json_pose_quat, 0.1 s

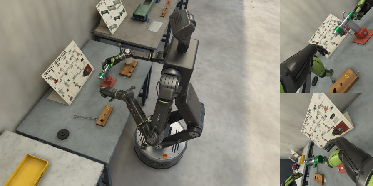R 555 -72 912, 2 100 0, 94 -2 -35, 25, tips 12 32 122, 23 72 125, 6 72 125, -10 40 66, -22 39 60. L 435 207 926, 43 0 -90, -85 35 -40, 62, tips 15 -8 124, 24 -85 126, 7 -86 125, -10 -40 66, -21 -39 60. Base. Camera 19 1005 2042, 14 -62 -77, -95 -29 6
{"right": {"position": [0.555, -0.072, 0.912], "rotation": [0.576, -0.586, -0.398, -0.407], "gripper": 0.025, "thumb": [0.012, 0.032, 0.122], "index": [0.023, 0.072, 0.125], "middle": [0.006, 0.072, 0.125], "ring": [-0.010, 0.040, 0.066], "little": [-0.022, 0.039, 0.060]}, "left": {"position": [0.435, 0.207, 0.926], "rotation": [0.181, -0.558, 0.800, -0.124], "gripper": 0.062, "thumb": [0.015, -0.008, 0.124], "index": [0.024, -0.085, 0.126], "middle": [0.007, -0.086, 0.125], "ring": [-0.010, -0.040, 0.066], "little": [-0.021, -0.039, 0.060]}, "base": [0.000, 0.000, 0.000]}

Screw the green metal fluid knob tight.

{"right": {"position": [0.547, -0.070, 0.927], "rotation": [0.577, -0.585, -0.398, -0.408], "gripper": 0.036, "thumb": [0.012, 0.020, 0.125], "ring": [-0.010, 0.040, 0.065], "little": [-0.021, 0.039, 0.060]}, "left": {"middle": [0.006, -0.086, 0.125], "little": [-0.021, -0.039, 0.059]}}
